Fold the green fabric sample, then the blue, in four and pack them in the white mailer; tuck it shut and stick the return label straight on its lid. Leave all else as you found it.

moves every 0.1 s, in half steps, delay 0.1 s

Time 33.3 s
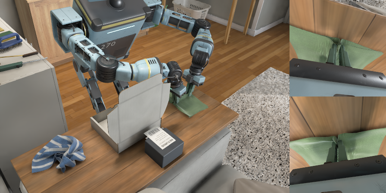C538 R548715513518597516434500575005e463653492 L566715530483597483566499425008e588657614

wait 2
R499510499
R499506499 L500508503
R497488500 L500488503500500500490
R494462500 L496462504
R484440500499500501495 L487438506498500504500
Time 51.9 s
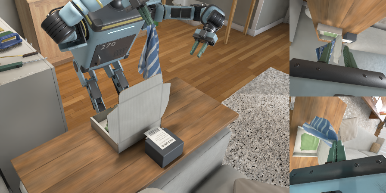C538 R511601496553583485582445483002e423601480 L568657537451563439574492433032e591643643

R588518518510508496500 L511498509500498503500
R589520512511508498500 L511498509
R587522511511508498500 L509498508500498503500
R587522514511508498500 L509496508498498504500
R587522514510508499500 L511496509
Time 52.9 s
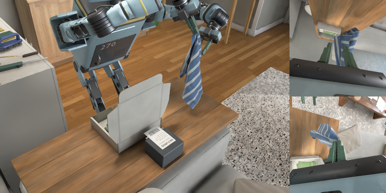C538 R558612503553585495577450460002e461603499 L574656541450560437576495435032e590643649

R499498499
hold
hold
hold
R500500500
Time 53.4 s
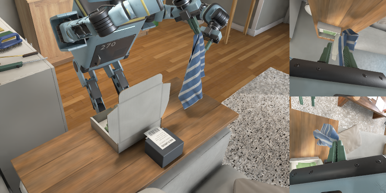C538 R559612503554584495576449460002e463603501 L574655541450560437576495435032e590643648

hold
hold
hold
hold
hold
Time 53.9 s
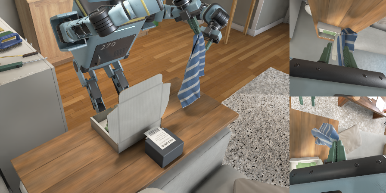C538 R559612503553584495576449460002e463603501 L574655541450560437576495435032e590643649

hold
hold
hold
hold
hold
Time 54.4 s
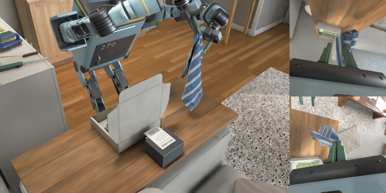C538 R559612503553584495576449460002e463603501 L574655541450560437576495435032e590643649

hold
hold
hold
hold
hold
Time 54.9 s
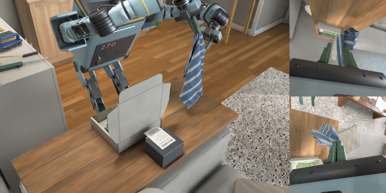C538 R559612503553584495576449460002e463603501 L574655541450560437576495435032e590643648

hold
hold
hold
hold
hold
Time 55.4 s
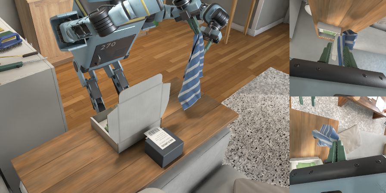C538 R559612503553584495576449460002e463603501 L574655541450560437576495435032e590643649

hold
hold
hold
hold
hold
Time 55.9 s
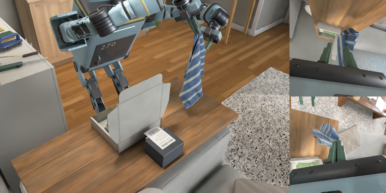C538 R559612503553584495576449460002e463603501 L574655541450560437576495435032e590643649

hold
hold
hold
hold
hold
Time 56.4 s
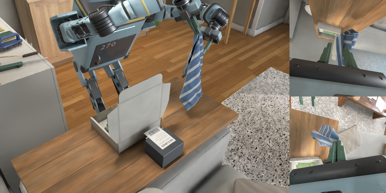C538 R559612503553584495576449460002e463603501 L574655541450560437576495435032e590643649

hold
hold
hold
hold
hold
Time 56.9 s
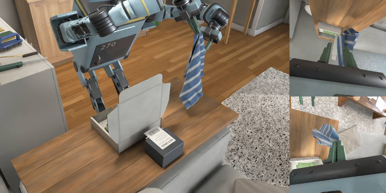C538 R559612503553584495576449460002e463603501 L574655541450560437576495435032e590643649

hold
hold
hold
hold
hold
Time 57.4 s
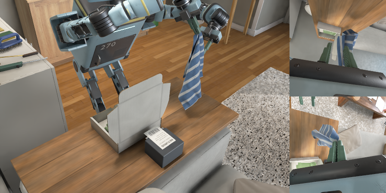C538 R559612503553584495576449460002e463603501 L574655541450560437576495435032e590643649

hold
hold
hold
hold
hold
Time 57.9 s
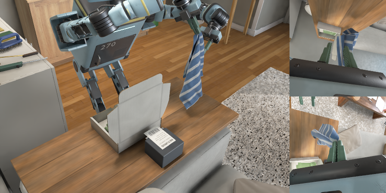C538 R559612503553584495576449460002e463603501 L574655541450560437576495435032e590643649

hold
hold
hold
hold
hold
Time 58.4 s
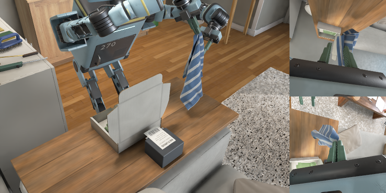C538 R559612503553584495576449460002e463603501 L574655541450560437576495435032e590643649

hold
hold
hold
hold
hold
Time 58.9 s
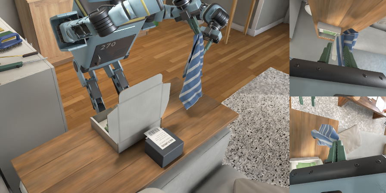C538 R559612503553584495576449460002e463603501 L574655541450560437576495435032e590643649

hold
hold
hold
hold
hold
hold
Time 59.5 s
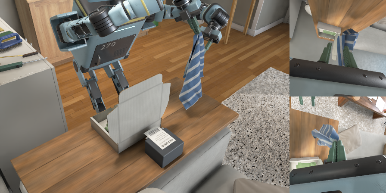C538 R559612503553584495576449460002e463603501 L574655541450560437576495435032e590643649

hold
hold
hold
hold
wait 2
L505510482498510504500
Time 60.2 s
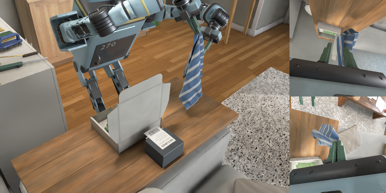C538 R559612503553584495576449460002e463603501 L574655541450560437576495435032e590643649

L512522465497520508500
L517526458496524511500
L517524458495524510500e506514431
L514524461495524510500e501514429
L515522463495524510500
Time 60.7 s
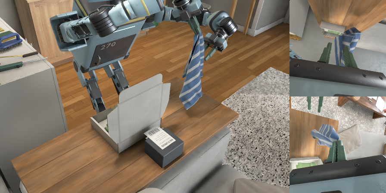C538 R559612503553584495576449460002e463603501 L577660533436554445564498423032e591647635

L516524461495524510500
L515526460495524510500
L514524461497522508500
L509520465497520508500
L496516471498514507500
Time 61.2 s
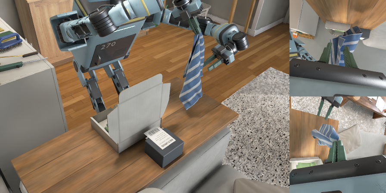C538 R559612503553584495576449460002e463603501 L582668522419545461543500410032e587652607

L483514475500508503500
L473510481
L467508484500500500500
L465508485
L465508485e501504504
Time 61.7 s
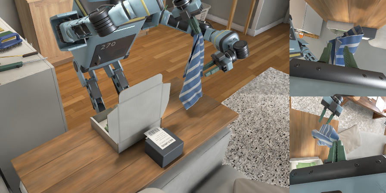C538 R559611503553584495576449460002e463603501 L575671516416542466538500407032e585655602

L479504492
L493500498
hold
hold
hold
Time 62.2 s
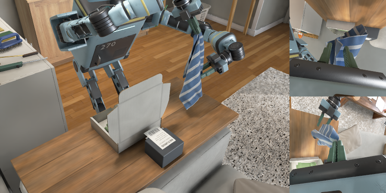C538 R559611503553584495576449460002e463603501 L571672514416542466538500407032e585654602

hold
L500500500500500500468
hold
hold
hold
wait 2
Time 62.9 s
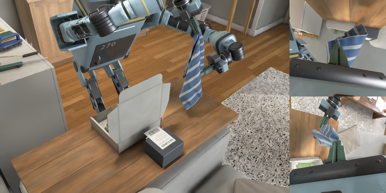C538 R559612503553584495576449460002e463603501 L571672514416542466538500407002e585654602

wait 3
R498504486499498499500 L508476503499492487500
R495510473495498497500 L517452507499482474500
R492512470495498497500 L522440510498478470500
R493512471495498497500 L519442510498480470500
R496514469495496497500 L521440508498480470500
